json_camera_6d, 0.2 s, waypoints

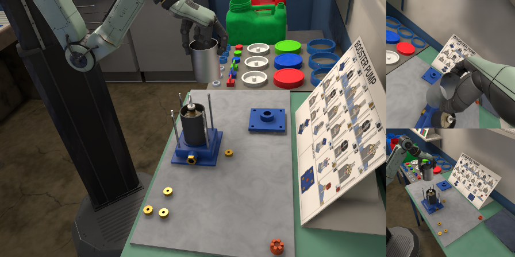R 33 -245 993, 13 78 62, 97 2 -23, 79, tips 18 7 149, 31 105 150, 8 106 150, -14 52 67. Base. Camera 1548, -13 -78 -61
{"arm": {"position": [0.033, -0.245, 0.993], "rotation": [0.195, -0.629, 0.753, 0.972, 0.021, -0.234], "gripper": 0.079, "thumb": [0.018, 0.007, 0.149], "index": [0.031, 0.105, 0.150], "middle": [0.008, 0.106, 0.150], "ring": [-0.014, 0.052, 0.067]}, "base": [0.000, 0.000, 0.000]}

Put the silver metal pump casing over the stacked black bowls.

{"arm": {"position": [-0.008, -0.202, 0.936], "rotation": [0.186, -0.623, 0.760, 0.974, 0.017, -0.225], "gripper": 0.064, "thumb": [0.021, 0.041, 0.145], "index": [0.029, 0.088, 0.149], "middle": [0.008, 0.088, 0.148], "ring": [-0.014, 0.052, 0.067]}, "base": [0.000, 0.000, 0.000]}
